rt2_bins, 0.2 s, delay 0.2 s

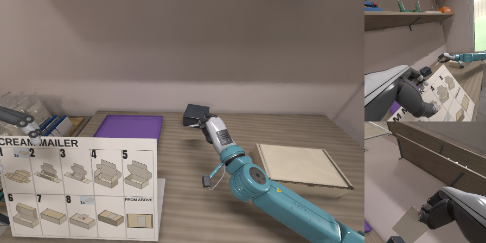R 543 -99 208, 85 22 -47, 45 13 88, 0, tips 15 41 123, 21 50 125, 4 49 125. L 362 286 322, -11 -44 -89, -81 56 -17, 50, tips 15 -14 124, 21 -80 125, 4 -79 126. Base. Head -4 40. Camera 165 -2 543, 76 -6 -64, -7 -100 0

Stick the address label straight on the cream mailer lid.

0 128 128 128 128 128 128 255 128 128 128 128 128 128 128 128 128 128 128 128 128 128 128 122 128 128 128 128 128 128 128 128 128 126 85 111 128 128
